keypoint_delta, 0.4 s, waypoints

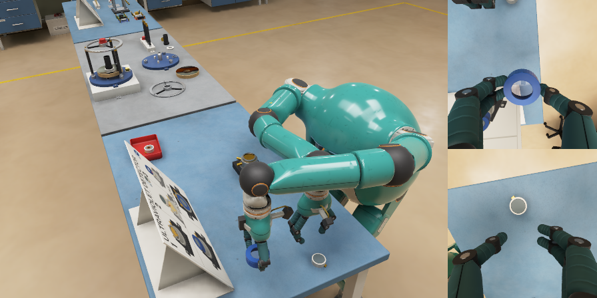R 196 782 686, 1 100 1, -95 1 -30, 49, tips 0 -34 145, 12 33 147, -12 32 147. L 43 723 574, 1 100 0, 22 0 -98, 47, tips 0 33 145, 12 -31 147, -12 -31 146. Base. Camera 861, -3 58 81, 100 5 0

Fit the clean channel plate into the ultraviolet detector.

R524520478499500500501500492t500500500i500500500m500500500 L500499501497501513503501484t500469490i500525493m500524493 B500500500
